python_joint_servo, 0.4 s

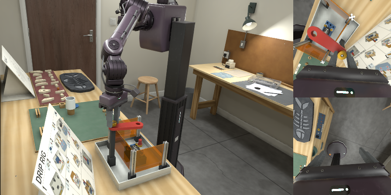R joints 134 30 -128 97 -73 35 149, 504 -182 393, 0 0 -100, 0 -100 0, 110. L joints 64 131 -137 55 -32 49 37, -227 730 211, 1 1 -100, -6 100 1, 29. Torso joints 891. Base. Camera -759 1318 655, 51 -77 -39, -81 -58 8
right.servo_j([2.343, 0.530, -2.238, 1.691, -1.276, 0.617, 2.600])
right.gripper.move(0.110)
left.servo_j([1.111, 2.293, -2.395, 0.955, -0.559, 0.847, 0.646])
left.gripper.move(0.029)
torso.move(0.891)
base.move(0.000, 0.000, 0.000)

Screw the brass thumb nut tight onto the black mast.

left.servo_j([1.001, 2.244, -2.528, 1.008, -0.213, 0.896, 0.066])
left.gripper.move(0.000)
